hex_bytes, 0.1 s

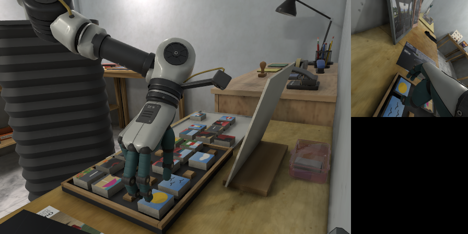R -47 232 373, 0 100 0, -54 0 -84, 50, tips 15 13 124, 24 78 126, 6 78 125, -10 43 57, -22 41 52. Base. Camera 292, -2 29 96, 100 5 0

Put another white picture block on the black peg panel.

7E87407FD7FD8047477F18008008008008008008008008008018047F180B7EE832800800800
